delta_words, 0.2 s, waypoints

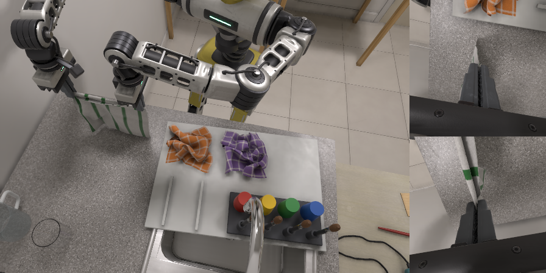R -368 633 465, -1 100 0, -20 0 -98, 3. L -164 632 423, 0 100 0, -20 0 -98, 2. Base. Camera 1011, 3 89 46, 100 -3 0

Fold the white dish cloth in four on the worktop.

R right 3 down 16 away 16 tipaway 0 close 3 L right 4 down 16 away 17 tipaway 0 close 2 B500500500
